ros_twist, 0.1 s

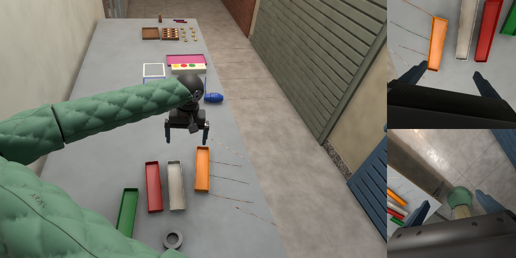R 641 31 371, 0 0 -100, 0 -100 0, 110. L 557 590 148, 1 0 -100, -43 90 0, 110. Camera 34 334 751, 66 29 -69, 45 -89 5

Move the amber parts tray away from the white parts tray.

right_twist: {linear: {x: 0.000, y: 0.000, z: 0.000}, angular: {x: 0.00, y: 0.00, z: 0.00}}
right_gripper: {position: 0.110}
left_twist: {linear: {x: 0.003, y: -0.037, z: -0.018}, angular: {x: 0.00, y: 0.00, z: 0.00}}
left_gripper: {position: 0.110}
